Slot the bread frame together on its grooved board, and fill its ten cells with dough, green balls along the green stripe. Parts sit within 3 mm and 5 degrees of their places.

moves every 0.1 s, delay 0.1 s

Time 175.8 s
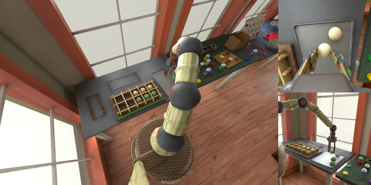C560 R577705433500600501590500544051e558572347

R452489467
R451495467
R451499466
R451499466
R451499466
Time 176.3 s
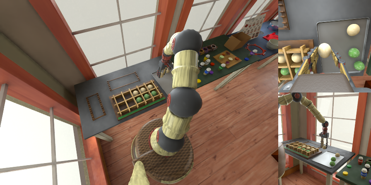C560 R554701418500600501590499544051e546561338

R451499466
R450500466
R450499466
R451499466499500500500
R451499466
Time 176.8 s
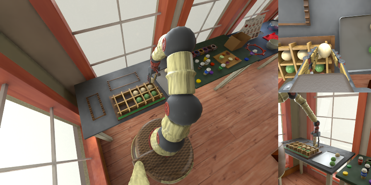C560 R530702401500600501590499544051e535555329

R451499466
R451500466
R452499467
R452500467
R452499467
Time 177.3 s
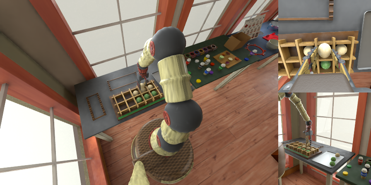C560 R505702385501600501590499544051e523551320

R451500467
R452499468
R455500469
R463499475
R474499482
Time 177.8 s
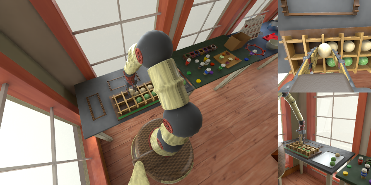C560 R482703369501600501590499544051e513550313

R487498491
hold
hold
hold
hold
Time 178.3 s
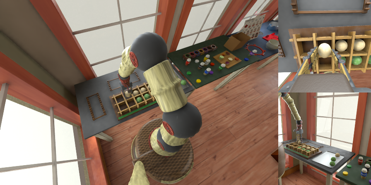C560 R477703365500600500590500544051e511550312

hold
hold
R502498500
hold
hold
hold
